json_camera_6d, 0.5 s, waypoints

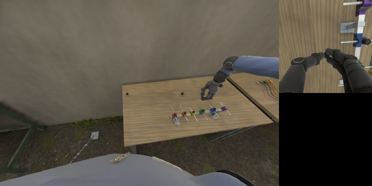R 596 36 868, 0 63 77, 2 77 -63, 3, tips 0 -14 176, 15 9 177, -15 14 178. Base. Camera 829, -1 -64 -77
{"arm": {"position": [0.596, 0.036, 0.868], "rotation": [1.000, -0.015, 0.009, 0.017, 0.773, -0.635], "gripper": 0.003, "thumb": [0.000, -0.014, 0.176], "index": [0.015, 0.009, 0.177], "middle": [-0.015, 0.014, 0.178]}, "base": [0.000, 0.000, 0.000]}

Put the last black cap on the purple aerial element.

{"arm": {"position": [0.716, 0.077, 0.799], "rotation": [0.992, -0.098, 0.082, 0.128, 0.764, -0.632], "gripper": 0.000, "thumb": [0.000, -0.007, 0.174], "index": [0.015, 0.005, 0.176], "middle": [-0.015, 0.005, 0.175]}, "base": [0.000, 0.000, 0.001]}
